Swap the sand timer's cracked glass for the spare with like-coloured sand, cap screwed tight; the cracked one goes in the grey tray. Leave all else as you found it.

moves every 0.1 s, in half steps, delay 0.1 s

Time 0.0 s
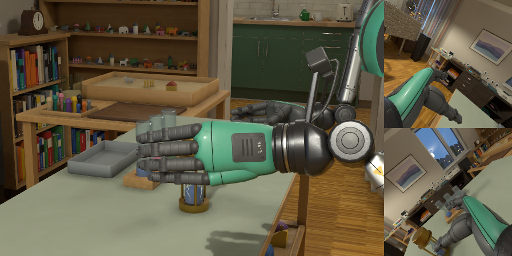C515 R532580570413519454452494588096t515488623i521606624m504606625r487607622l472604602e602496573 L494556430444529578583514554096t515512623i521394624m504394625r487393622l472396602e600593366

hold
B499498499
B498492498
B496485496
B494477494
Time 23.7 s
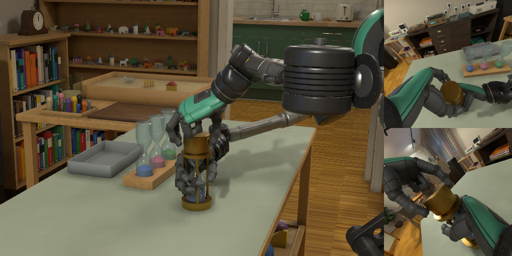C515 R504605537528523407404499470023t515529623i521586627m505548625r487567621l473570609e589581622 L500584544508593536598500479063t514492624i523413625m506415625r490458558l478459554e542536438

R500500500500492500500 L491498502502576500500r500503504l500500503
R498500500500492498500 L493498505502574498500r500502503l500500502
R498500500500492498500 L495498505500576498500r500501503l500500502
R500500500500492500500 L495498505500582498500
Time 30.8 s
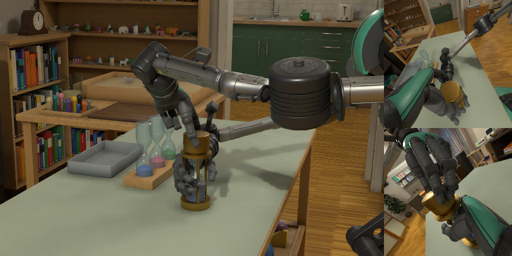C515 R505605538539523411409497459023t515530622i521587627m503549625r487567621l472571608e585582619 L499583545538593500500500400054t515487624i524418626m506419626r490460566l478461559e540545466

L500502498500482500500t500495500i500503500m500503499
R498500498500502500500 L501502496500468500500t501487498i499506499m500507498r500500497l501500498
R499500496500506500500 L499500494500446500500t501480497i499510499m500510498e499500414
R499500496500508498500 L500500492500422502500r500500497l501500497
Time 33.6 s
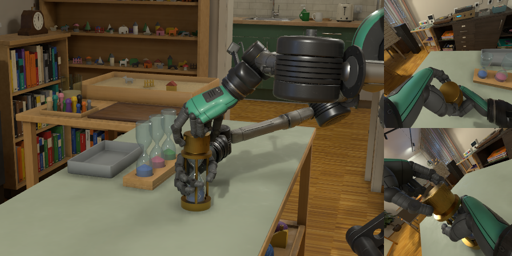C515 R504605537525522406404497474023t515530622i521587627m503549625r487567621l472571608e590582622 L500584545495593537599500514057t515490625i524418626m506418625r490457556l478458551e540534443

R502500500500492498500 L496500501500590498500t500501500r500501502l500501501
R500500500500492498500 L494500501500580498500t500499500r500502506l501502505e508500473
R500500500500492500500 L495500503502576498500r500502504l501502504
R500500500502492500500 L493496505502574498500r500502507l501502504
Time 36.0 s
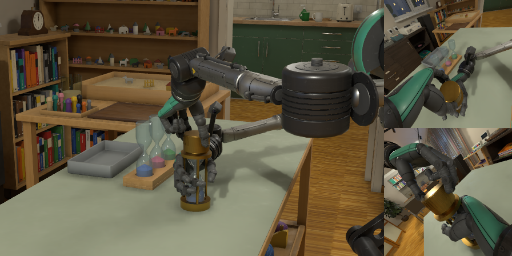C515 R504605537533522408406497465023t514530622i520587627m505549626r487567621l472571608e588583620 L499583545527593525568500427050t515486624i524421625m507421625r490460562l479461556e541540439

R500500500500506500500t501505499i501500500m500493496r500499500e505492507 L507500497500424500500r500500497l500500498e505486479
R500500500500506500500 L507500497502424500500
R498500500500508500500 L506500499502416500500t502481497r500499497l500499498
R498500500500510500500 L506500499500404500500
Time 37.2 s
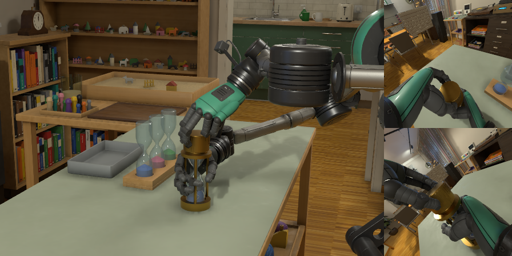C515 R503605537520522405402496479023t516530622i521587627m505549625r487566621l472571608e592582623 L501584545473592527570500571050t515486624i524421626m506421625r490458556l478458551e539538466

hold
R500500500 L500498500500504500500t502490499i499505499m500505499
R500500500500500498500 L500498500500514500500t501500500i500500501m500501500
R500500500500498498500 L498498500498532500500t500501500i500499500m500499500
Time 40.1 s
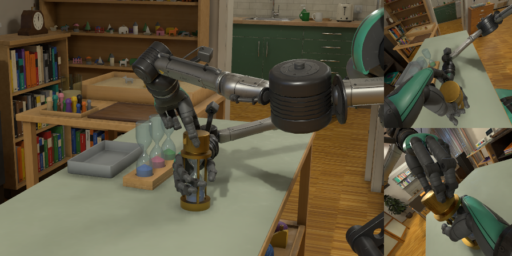C515 R505605537539522411409496459023t515530622i520587627m504548625r487566621l473571608e585582619 L499583545538593502505500400053t515487625i524419626m506419626r490460566l478461559e540546463

R498500498500504500500 L501500496500460500500t501486498i499506499m500507498r500500497l500500498
R498500498500506500500t500505500m501493497r500501500l499500500 L501500494500438502500t502480497i499510499m500510498l501500497
R500500498500508500500 L504500493500420502500r500500497
R500500498500508500500 L506500493502416500500t502480497i499510499m500510498r500500497l501499498e511464416
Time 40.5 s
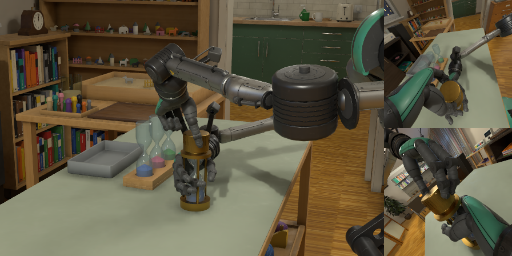C515 R504605537536522409408496462024t515529623i520587627m504548625r487566621l472571608e587583620 L499583545534593514541499409050t514486624i524420626m506421625r490460563l479461557e540545445

R500500498500508500500m501494497 L507500495502420500500l501499498
R498500498500508500500 L507500497500424500500r500500497l500500498e507460467
R498500498500506500500 L506500499500424498500l500500498e503494488
R498500500500506500500 L506500499500422500500r500499497l500500498
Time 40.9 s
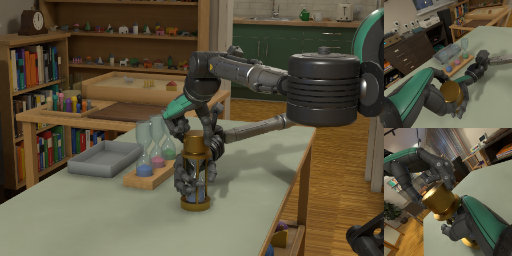C515 R504605537531522408406496467024t515529623i520587627m504549626r487567621l472571608e588582621 L500583544520593531585500447050t514485624i524420626m507421625r490460560l479460555e542538436

R500500500500508500500 L508500500500414500500
R500500500498510500500 L508498502500406500500r500499498l500499498
R500500498498510500500i500501500r500499500 L507498504500400502500
R500500498500510500500t500505499 L507498504500398502500m499510498r499499498e487496602
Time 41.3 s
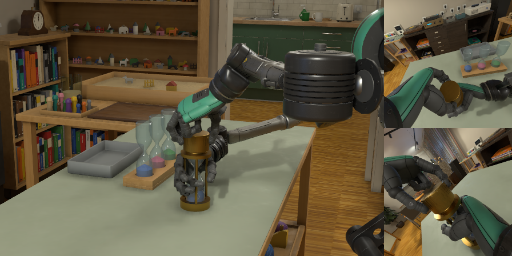C515 R504605537526521406404496473024t515529623i520587627m504549626r487567621l472571608e590583621 L500583544497592538600500509050t514485624i523420626m507421625r490459558l479459552e540537446

R500500500500510500500t500506499i500499500 L507498504500404502500e494498607
R500500500500508500500 L505498505498416502500e502504601
Rt500505499r500501500 L503498505498444500500
L502498502498476500500
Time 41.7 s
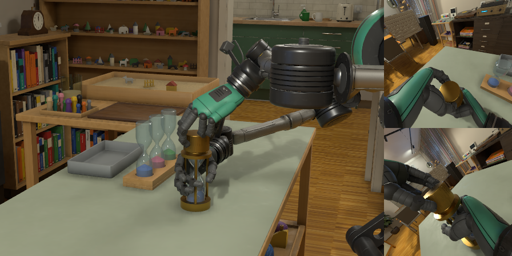C515 R503605537521522405403496478024t515530623i521587626m504549626r487566621l472571608e592583622 L501583545475592530577500563050t514486624i523421626m506421625r490458556l478459552e539537462

R500500498500502500500
L500498498
Rt499500500i500503500r500499500 Lt503482497i500509499m500509498r500499500l500499499
Rt499499501m500494497 L502498500498502500500t501492499i500504499m500504499
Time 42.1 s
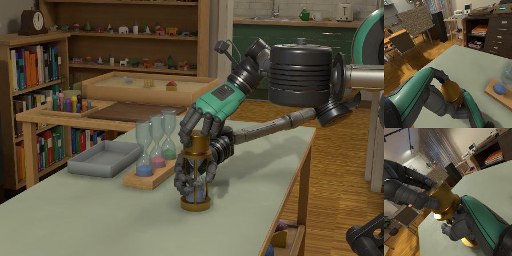C515 R503605536520522404402496479023t515530622i520587626m504549626r487567621l472571608e592583622 L501583545473592527570500571050t514486624i523421626m506421625r490458556l478459552e539538466

Rt499500501 L500498500500510500500t500501500i500499500m500499500r500501500l500500501
R502500500500498500500t500503500r500501500l501499501 L498498500500526500500r500501500l500501501
R502500500500496500500t500506499 L498500498500544500500t500501500i500498500m500498500
R500500500500494500500i500499500l500499501 L497502497498566498500t500501500i500498500m500498500e499492424
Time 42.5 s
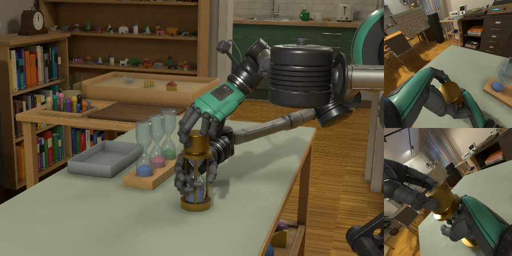C515 R503605537521522405403496478028t515527623i521590626m504549626r487567621l472571609e592583622 L501583545477592530580500561054t514488624i523419626m505419625r490459556l478459552e539538459

R500500500500492500500t500507498i500498500m501493496r500499500 L495502497498588498500t500503500i500497500m500497500
R500500500500490498500t500508498i500497500 L493500496500598498500
R500500500500490498500t500507499l500499500 L492500498500598498500e515506417
R500500502500492500500t500505500l500498499 L494500501502592498500r500501502l501501503e513500443
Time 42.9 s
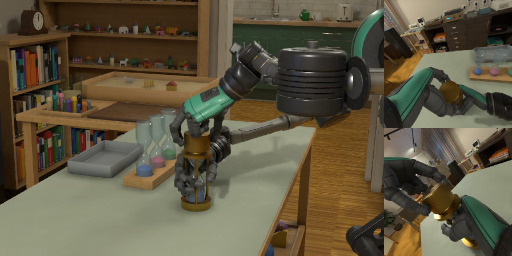C515 R504605537526522406404496472023t515530622i520588626m504548625r487566621l472571610e590583621 L500584545500593537600500500059t514490624i523416626m505417625r490459556l478459552e541538441

R500500502500492500500r500501500 L496500501502584498500m501500500r500501506e507480469
R500500500500492498500 L494500501500578498500t501500500r500501505e502474490
R500500500500494498500 L491496502502574500500l501502503
R500500500500494500500 L493496505502572498500r500500502l501502503
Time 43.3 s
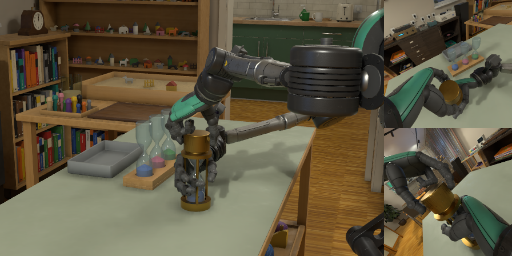C515 R504605537531522408406496467024t515529623i520587626m504549625r487567621l472570609e588583621 L500583545522593530581500442059t514491624i523416626m506416625r490460561l478460555e541536438

R500500500500492500500 L495500505500576498500r500500502
R500500500500490498500 L494500507500582500500r500500502
R500500500500492498500 L494500507502584500500r500500502l500500501
R502500500500492500500 L497498505502582498500r500500502e497504614
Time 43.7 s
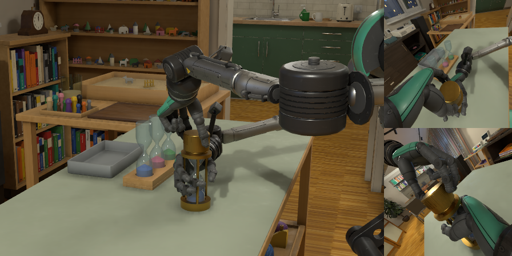C515 R505605537536522409408496462024t515529623i520587626m504549625r487567621l472570609e586583620 L499583545535593513537499407059t515491624i523416626m506416625r490460564l479462558e539545452

R502500500500494500500 L499498504500566500500r500500502l500499501
L500498502500534502500
R500500498500498498500 L500500498500510500500l500499501
hold
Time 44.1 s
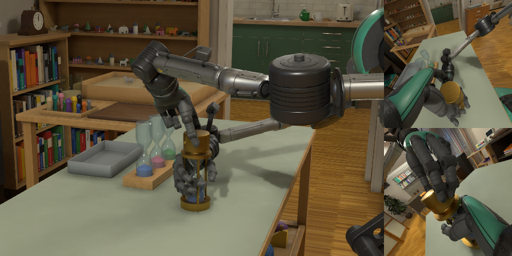C515 R505605537539522410409496459024t515529623i520587626m504549625r487567621l472570609e585583619 L499583546538593500499500400059t515491624i523416626m506416625r490460566l478461559e540544467

hold
hold
R500500500500500500500 Lt500498500i500501500m500502500
L498500498500498502500t500495500i500504500m500505500
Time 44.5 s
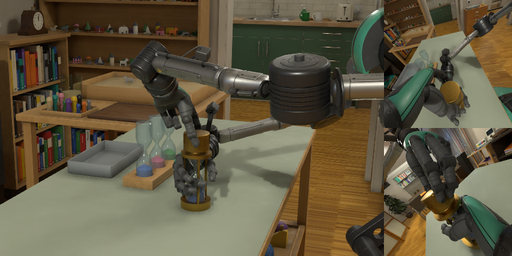C515 R505605537539522411409496459024t515529623i520587626m504549625r487567621l472570609e585583619 L499583545538592500499500400059t515491624i523416626m506417625r490460566l478461559e540544467

R498500500500500500500 L498500498500496500500t500495500
L500500498500492500500t500495500i500505500m500505500
R498500498500502500500 L500500498500478500500t500499500i501500500m500501500e496498456
Rm500494497r500499500 L501500496500462500500t501492499i500503499m500504499r500500499l501500499
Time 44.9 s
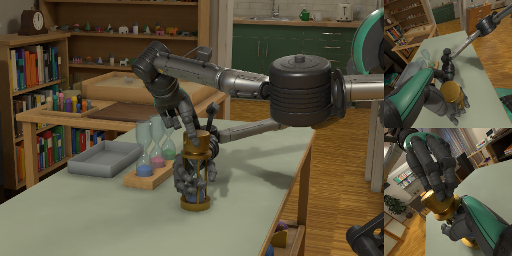C515 R505605537538522410409495460024t515529623i520587626m504549625r487567621l472570609e586583619 L499583545537593503507500400053t514488624i524419626m506420625r490460566l478461559e539543462

R500500498500504500500 L502502492500438502500t502485498i499506499m500507498r500500497l501500497
R500500498500508500500 L502502492500418502500t502481497i499509499m500509498e507470395
R500500498500508500500 L506500493500418500500r500500497e511444414
R500502498500506498500 L507500495500426500500t501481497i499511499m499510498r500500497l501499498e513432443
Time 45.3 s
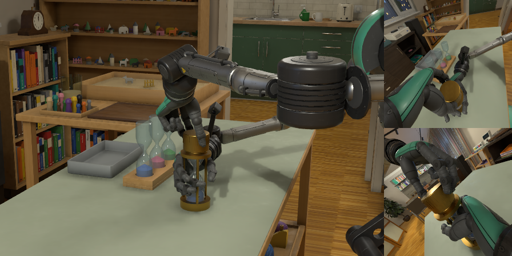C515 R504605537534522409407495464024t515529623i520587626m503549625r487566621l472570609e587583620 L499583545530593521557500418050t515485624i524420625m507420625r490460563l479461557e540537442

R498502500500506498500 L505502497500430500500l501499498
R498502498500506500500 L505502497500432500500r500500497l500499498
R498500498500506500500 L507502495500432498500r500500497l500500498e504468501
R500500498500506500500 L507502497500430500500e497510503
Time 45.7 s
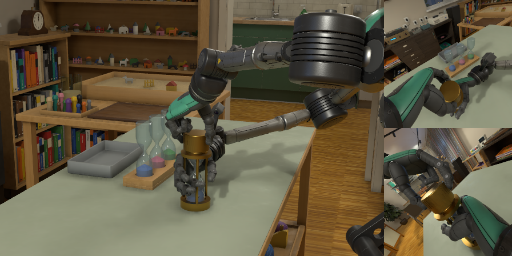C515 R504605537530521407405495468024t515529623i520587626m503549625r487566621l472570609e589583620 L500583544517593533590500456050t515485624i524420625m506420625r490460560l479460554e542525438

R498502500500508498500 L506502499500418500500r500499497l500499498e490524524
R498502500500510498500 L506500501500404500500
R498500498500510500500 L508500502500396502500
R498502498500510500500 L507500504500396502500m500510498r500499499l500499499e491496605
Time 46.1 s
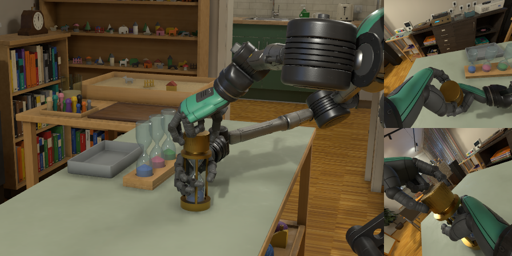C515 R504605537525522406404495473024t515529623i520587626m503549625r487566621l472570609e590583621 L500583544496593538599500512050t515485624i524420625m506421625r490459557l478459552e541528443

R498502498500508498500 L505498503500404502500e498496610
R500500498500508498500 L505498503498420502500e502516593
L504498501498450500500r499499499
hold
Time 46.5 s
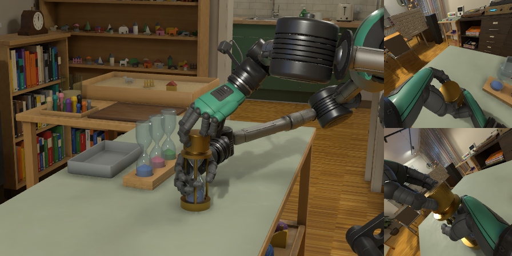C515 R503605537519521404402496479024t515530623i520587626m503549625r487566621l472570609e592583622 L501583545473592527572500570050t515486624i524420625m506421625r490458556l478458551e540530466

R500500498500500500500
hold
Lt501484498i499508499m500507498r500499500
L500498500500504500500t500494500i500503500m500503500
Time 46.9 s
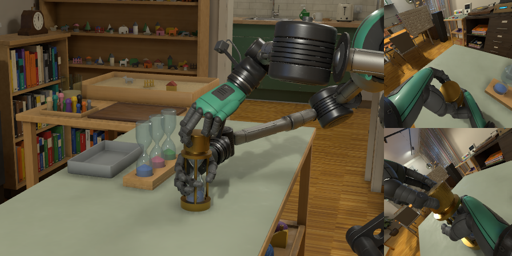C515 R503605537519521404402495479024t515530623i520587626m503549625r487566621l472570609e593583622 L501583545473593527570500571050t515486624i524420625m506421625r490458556l478458551e540530466

L498498500500512500500t500501500i500499500m500499500r500501500
R500500498500498500500 L498498500500528500500t500501500i500499500r500501500
R500500498500494500500 L497500497500548500500t500501500i500498500m500498500
R500500500500492498500t499505499r500501500l500499500 L495502497500572500500t500502500i500498500m500498500
